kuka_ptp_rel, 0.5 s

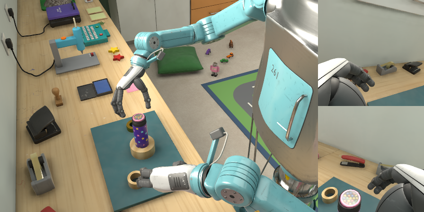R joints 31 47 -27 104 70 -58 21, 498 -204 931, -11 49 -86, 97 26 2, 74, tips 15 3 124, 24 91 125, 6 93 125. L joints 16 28 -18 124 41 -62 58, 467 93 977, 6 -77 -64, -100 -8 0, 60, tips 15 -10 125, 21 -85 126, 4 -85 125. Torso joints 331. Base. Camera 523 552 1536, -11 -77 -62, -98 18 -6

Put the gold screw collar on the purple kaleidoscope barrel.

R: PTP_REL {A1 -0.07, A2 2.17, A3 -4.60, A4 -7.31, A5 -5.53, A6 3.28, A7 -19.23}
R: GRIP(69.0)
R: SET_index({index_x -0.1, index_y -1.6, index_z 0.0})
R: SET_middle({middle_x 0.0, middle_y -1.1, middle_z 0.0})
L: GRIP(60.4)
